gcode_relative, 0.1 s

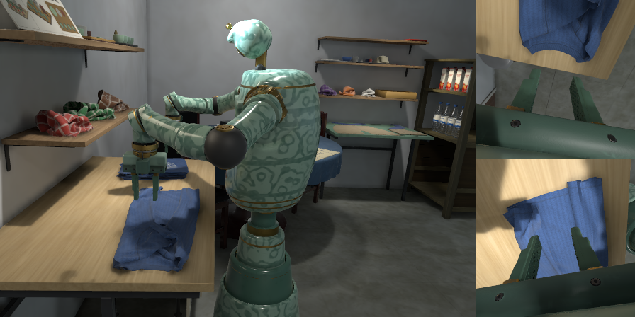R 387 -276 1005, 1 1 -100, -100 -1 -1, 41. L 377 330 1024, 0 -1 -100, -100 -1 0, 41. Base. Camera 174 1282 1397, -5 -96 -26, -100 4 5

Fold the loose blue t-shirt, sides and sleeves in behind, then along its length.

M100 (base) -0.2 1.3 -0.1
